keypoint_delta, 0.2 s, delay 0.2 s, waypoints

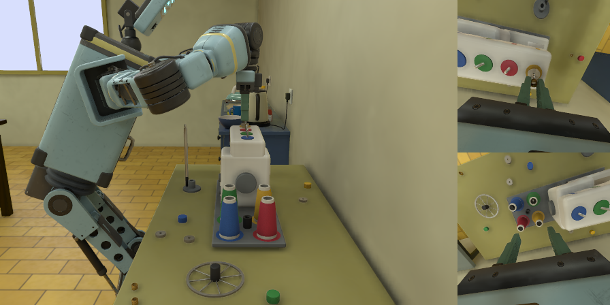R 46 173 1017, 0 100 0, 4 0 100, 56. L 62 215 1332, 0 100 0, 3 0 100, 13. Base. Camera 517, 0 27 96, 100 0 0

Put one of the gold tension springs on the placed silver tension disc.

R501501500499499499498499499 L498508499499501488500501514 B500500500
